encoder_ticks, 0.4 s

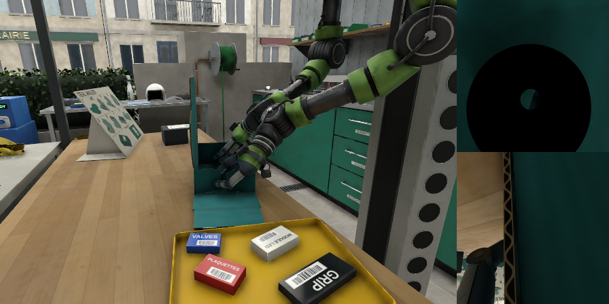R joints -32 -6 70 -61 -68 -14, 483 -129 28, 70 4 -71, -2 100 4, 4, tips 0 -10 142, 12 11 143, -12 11 145. L joints -31 -7 71 -56 -59 -6, 489 102 29, 75 -18 -63, 1 96 -26, 0, tips 0 2 142, 12 -12 148, -12 -10 147. Torso joints 808. Base. Camera 491 754 316, -5 -96 -29, -100 5 -2
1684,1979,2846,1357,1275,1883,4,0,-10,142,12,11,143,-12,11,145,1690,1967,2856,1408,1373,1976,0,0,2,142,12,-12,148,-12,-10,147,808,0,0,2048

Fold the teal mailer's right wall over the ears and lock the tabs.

1657,1994,2801,1299,1253,1960,0,0,3,135,12,3,141,-12,-7,138,1685,1971,2827,1370,1392,2031,0,0,-14,134,12,10,138,-12,7,139,807,0,0,2048
